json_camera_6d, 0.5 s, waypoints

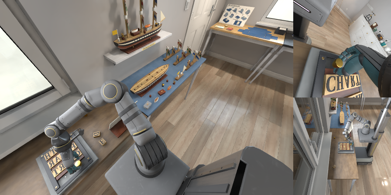R -352 333 561, -1 65 76, 28 73 -62, 34, tips 13 16 104, 20 62 105, 6 63 105. Base. Head -48 50. Camera 696, 0 -65 -76
{"arm": {"position": [-0.352, 0.333, 0.561], "rotation": [0.961, -0.203, 0.187, 0.276, 0.731, -0.624], "gripper": 0.034, "thumb": [0.013, 0.016, 0.104], "index": [0.020, 0.062, 0.105], "middle": [0.006, 0.063, 0.105]}, "base": [0.000, 0.000, 0.000], "head": [-0.843, 0.865]}

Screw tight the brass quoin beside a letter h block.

{"arm": {"position": [-0.351, 0.335, 0.563], "rotation": [0.439, -0.683, 0.584, 0.898, 0.331, -0.288], "gripper": 0.020, "thumb": [0.013, 0.023, 0.104], "index": [0.020, 0.055, 0.105], "middle": [0.006, 0.059, 0.105]}, "base": [0.000, 0.000, 0.000], "head": [-0.842, 0.864]}
